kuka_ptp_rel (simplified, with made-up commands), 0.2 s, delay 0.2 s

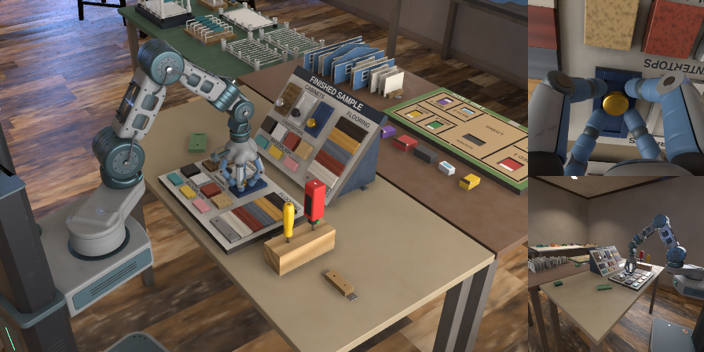R joints -28 45 26 113 0 41 -57, 554 -26 54, 0 0 -100, 76 65 0, 36, tips 0 -28 157, 28 0 157, 0 28 157, -28 0 157. Torso joints 575. Base. Camera -487 -1103 1137, 59 56 -58, 68 -73 -1

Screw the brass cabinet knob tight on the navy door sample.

PTP_REL {A1 3.22, A2 -4.51, A3 -1.00, A4 1.69, A5 0.13, A6 -0.72, A7 -24.38}
GRIP(36.5)
